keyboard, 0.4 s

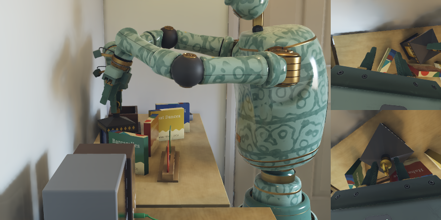R -189 369 1665, 1 100 -1, 28 1 96, 40. L -195 294 1472, -37 92 12, 32 1 95, 46. Base. Camera 1310, 0 22 98, 100 0 0

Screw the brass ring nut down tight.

R> q14
